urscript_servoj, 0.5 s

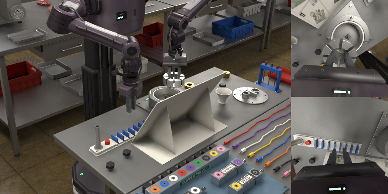R joints 101 49 -121 109 -65 -1 134, 437 -224 120, 0 1 -100, -25 97 1, 21. L joints 97 31 -111 118 -72 -3 -50, 375 98 140, -1 0 -100, -70 -72 0, 32. Torso joints 843. Base. Camera 1596 -1192 1013, -65 59 -49, 67 75 1
servoj([1.7619, 0.8473, -2.1200, 1.9099, -1.1385, -0.0152, 2.3383]) # right
rq_move(207) # right
servoj([1.6845, 0.5492, -1.9413, 2.0551, -1.2537, -0.0563, -0.8640]) # left
rq_move(181) # left
set_torso([0.843])
set_base([0.000, 0.000, 0.0000])

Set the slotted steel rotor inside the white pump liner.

servoj([1.7012, 1.0148, -2.1703, 1.7148, -1.0717, -0.0112, 2.2336]) # right
servoj([1.6160, 0.3430, -1.9402, 1.9044, -1.2192, -0.0792, -0.8111]) # left
rq_move(139) # left
set_torso([0.848])
set_base([0.000, 0.000, -0.0001])
